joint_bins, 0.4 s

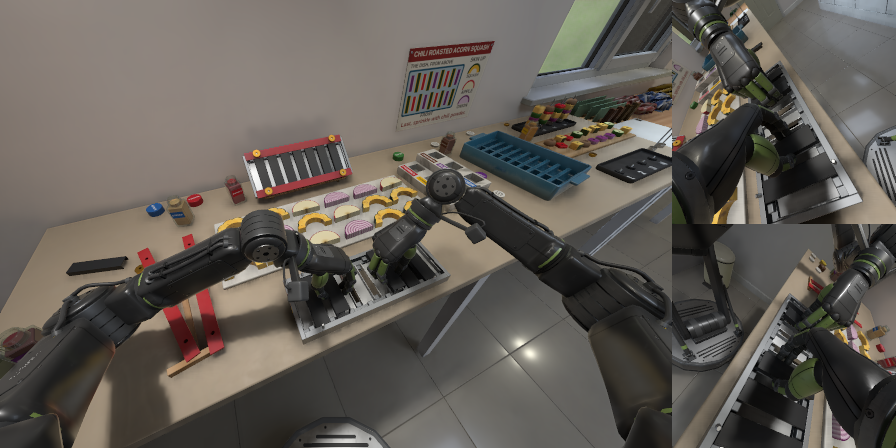R joints 61 39 -58 94 102 -90 -63, 425 -126 46, -2 -2 -100, -41 91 -1, 27, tips 15 26 124, 24 68 125, 6 68 125, -10 43 56, -22 41 51. L joints 53 32 -60 120 63 -74 11, 380 3 45, -6 -3 -100, -42 91 0, 27, tips 14 -26 124, 23 -68 125, 6 -68 125, -10 -42 56, -22 -42 51. Torso joints 420. Base. Head 0 44. Camera 105 -1 513, 72 0 -70, 0 -100 0

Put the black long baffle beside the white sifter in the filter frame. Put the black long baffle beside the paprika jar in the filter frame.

119 134 129 137 121 140 120 32 128 128 128 128 128 128 128 128 128 128 128 128 128 128 128 123 128 121 133 109 131 129 32 128 128 128 128 128 128 128 128 128 128 128 128 128 128 128 128 128 128 128 128 128
